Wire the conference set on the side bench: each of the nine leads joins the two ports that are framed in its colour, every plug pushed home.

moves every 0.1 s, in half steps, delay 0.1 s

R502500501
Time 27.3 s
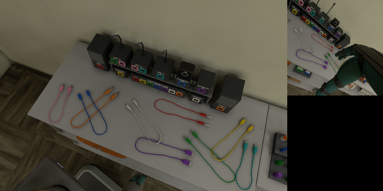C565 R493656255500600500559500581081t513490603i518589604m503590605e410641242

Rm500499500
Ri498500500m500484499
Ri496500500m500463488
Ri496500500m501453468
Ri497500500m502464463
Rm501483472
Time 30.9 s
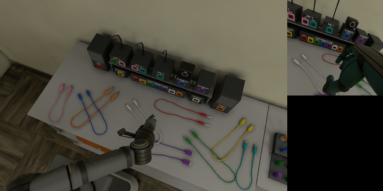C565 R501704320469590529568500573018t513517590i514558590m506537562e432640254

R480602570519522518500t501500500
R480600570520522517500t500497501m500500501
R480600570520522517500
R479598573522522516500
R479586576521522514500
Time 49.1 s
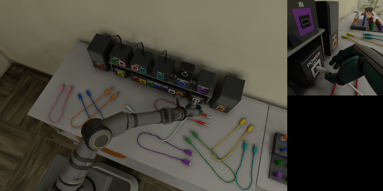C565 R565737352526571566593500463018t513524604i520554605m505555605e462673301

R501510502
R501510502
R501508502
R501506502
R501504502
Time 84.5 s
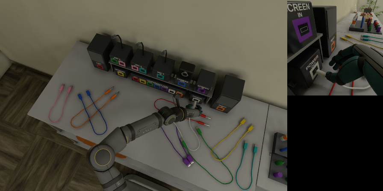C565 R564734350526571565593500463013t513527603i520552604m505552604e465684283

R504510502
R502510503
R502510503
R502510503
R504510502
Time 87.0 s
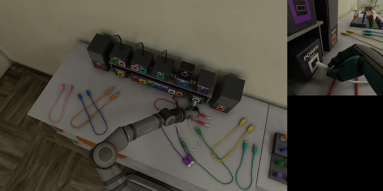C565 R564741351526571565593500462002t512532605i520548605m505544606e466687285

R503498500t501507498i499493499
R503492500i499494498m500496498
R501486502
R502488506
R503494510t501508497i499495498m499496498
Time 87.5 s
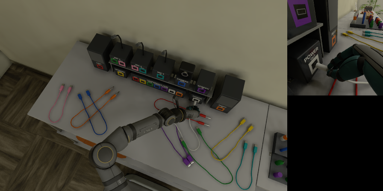C565 R564739351526571565593500462000t512532604i519544605m506544605e466686285

R505498514t501509497i499494499
R505500516t502510497m499495498
R506502521t502511496i499494498
R506502521t502513495i499494497m500494497
R505502516t503514495i499493497m499493497
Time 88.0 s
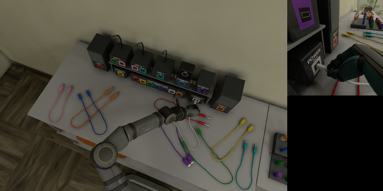C565 R565739352527571565592500462000t511532604i519543605m505544605e467688285

R504502515502498499500t503515495
Rt503516494i498492497
R502504516t503517493m500492496
Rt504518493i497491497
Rt504519492i498491496
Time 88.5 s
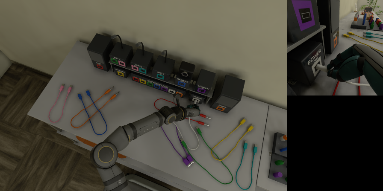C565 R565739353527571565593500462000t511532604i519542606m505543605e467688286

R503504518t504520491m499491495
R503504520t504521491i498490495m499490495
R502504523t504522490
R504504525t505523490i496490495m500489494
Rt504524489
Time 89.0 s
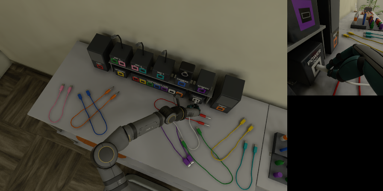C565 R565739353527571565592500462000t511532604i522541605m505543605e467688286

R502504523
R501506514t505517493i497494497m502493496
R499506506t505503499i499504500m503503500
R499504498t504493501i500510501m504509501
R500502493t503491501i500511500m503510501
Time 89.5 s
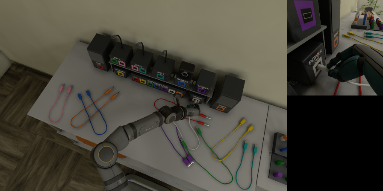C565 R565739353527571566593500463001t512533604i521546605m504547604e467688286

R500502490t502490501i500510500m502509501
R500500490t500495500i499506499m501505500
R498498494t500499500i499501500m500501500
R499498496t500498500i499502500m500501500
R499494496t500496500i500503500m500504500
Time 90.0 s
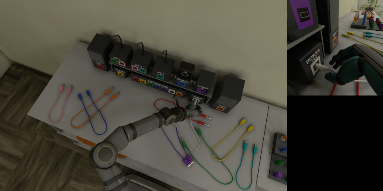C565 R564739352526571566593500463018t513524604i520555605m506555605e466686285

R498488491t500497500i500502500m500503500
R495478484t500494500i500505500m500506500
R491468472
R484460455i500504500
R477456440
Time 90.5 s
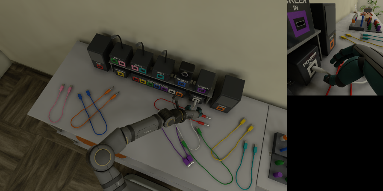C565 R563734347526571566593500463031t513518604i520561605m506562605e463681281

R479462441
R484472452
R491486474
R497494490
R500498497
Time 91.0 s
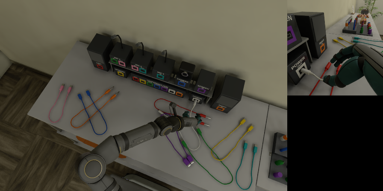C565 R559728338526571566593500463032t513517604i520562605m506562605e459675273

hold
hold
hold
Re508488497
Re517472492
Re523462490
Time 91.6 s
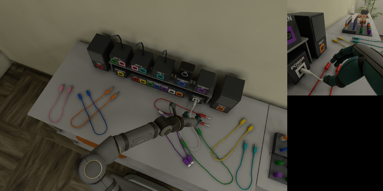C565 R559728337527571566593500463032t513517604i520562605m506562605e460673273

Re524462489
Re524466489
Re523470490
Re523472490
Re523474490
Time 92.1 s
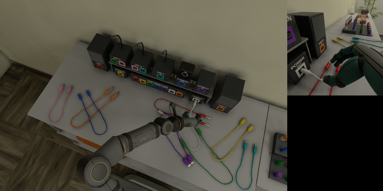C565 R559728337526571566593500463032t513517604i520562605m506562605e465665271

Re524474489
Re526474491
Re529474489
Re532472489
Re538470487
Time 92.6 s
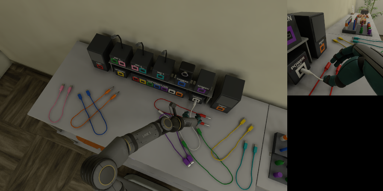C565 R559728337527571566593500463032t513517604i520562605m506562605e471659268

Re544468485
Re551466482
Re550470483
hold
hold
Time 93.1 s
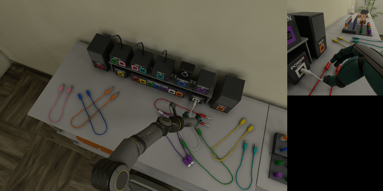C565 R559728337527571566593500463032t513517604i520562605m506562605e481653265

hold
hold
hold
Re479514508
Re461524514
Re453532517
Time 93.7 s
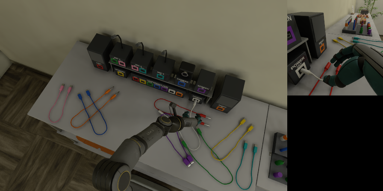C565 R559728337526571566593500463032t513517604i520562605m506562605e478654266

Re458530517
Re464528515
Re468526511
Re473526510
Re477524510
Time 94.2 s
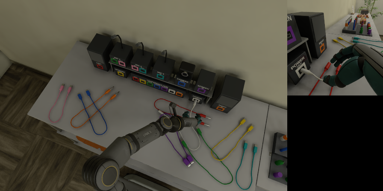C565 R559728338526571566593500463032t513517604i520562605m506562605e470660269

hold
hold
hold
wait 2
Rt500495501i499506502m499494497
Rt500486502i497516502m499482485
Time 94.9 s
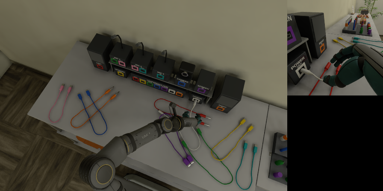C565 R559728338526571566593500463032t513517604i520562605m506562605e468662269

Rt500477500i496523500m499475468
Rt500478498i495520497m500483467
Rt500485497i495512497m500493474
Rm501498489
Rm501499494
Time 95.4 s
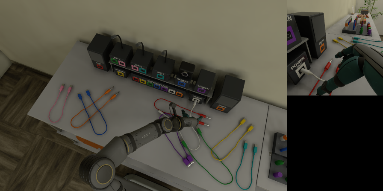C565 R559728338526571566593500463058t513492604i514588604m505537567e468662269

Rm500500497
R496500501500498500500t500504501i500496501
R484502502500492500500t500508500i500491500m500500499
R462504503500484500500t500511496i500489496
R431506504500472500500t500513489i500487488
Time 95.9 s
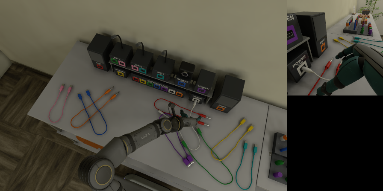C565 R556728338524571567594500467048t513498604i513579604m505537563e466662268

R405508506500460500500t500512487i500489487
R388510506500452500500t500511490i500490491
R382512508500450500500t500509496i500494498
R379512508500448503500t500503499i500498499m500500499
R379512508500448503500t500502499i500499499
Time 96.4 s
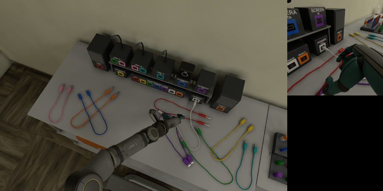C565 R530730340500571571600500501025t513513591i513565592m505537563e459659255

R379512508498448501500t500502499i500497499
R377512509500448500500t501509497i502489497m500500498
R377512509500448500500t502516496i503483494m500500497
R382514508501448502500t501500500i500500501m500500501
R387518509501450502500t500496501e496496485
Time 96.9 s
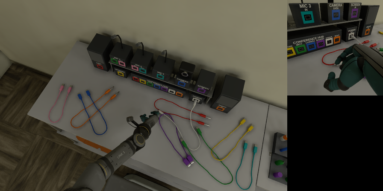C565 R502733341472571565591500540008t514524589i515553588m505537560e457657246

R402520508500456500500m500500502e495502496
R426520508498466501500m500500501e494506502
R454516505498478501500i500501500e496506505
R480508503e500502503
R494502499500496500500
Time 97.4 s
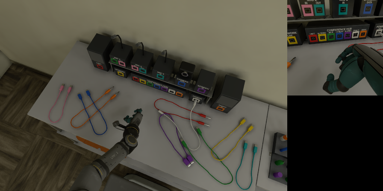C565 R485737342457571556579500561019t514517590i514561592m505536562e456658245

hold
R503500500
hold
hold
R503490500
R504482499
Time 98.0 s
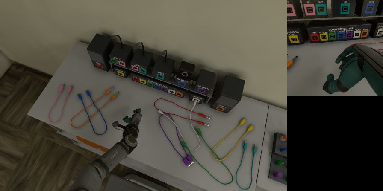C565 R485737342457571556579500561019t514517590i514562592m505536562e456657245

R514472492
R527470483
R546476468
R557486460
R556492461e528480487
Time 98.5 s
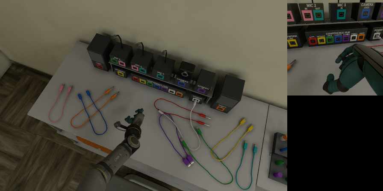C565 R490732339457571556579500561019t514517590i514562592m505536562e463651241

R542494469e518488491
R524498482
hold
R504500499
hold
